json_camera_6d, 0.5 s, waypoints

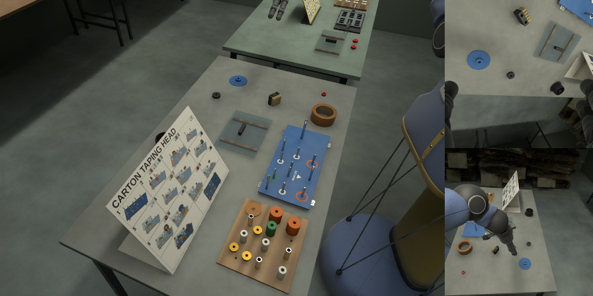R 212 -555 1285, -36 85 38, -4 39 -92, 152, tips 0 -92 177, 15 90 178, -15 90 178. Base. Camera 903, 0 -69 -73
{"arm": {"position": [0.212, -0.555, 1.285], "rotation": [0.931, 0.349, 0.105, -0.044, 0.392, -0.919], "gripper": 0.152, "thumb": [0.000, -0.092, 0.177], "index": [0.015, 0.090, 0.178], "middle": [-0.015, 0.090, 0.178]}, "base": [0.000, 0.000, 0.000]}

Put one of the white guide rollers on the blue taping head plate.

{"arm": {"position": [0.209, -0.534, 1.293], "rotation": [0.900, 0.434, 0.024, -0.088, 0.236, -0.968], "gripper": 0.152, "thumb": [0.000, -0.092, 0.177], "index": [0.015, 0.090, 0.178], "middle": [-0.015, 0.090, 0.178]}, "base": [0.000, 0.000, 0.000]}
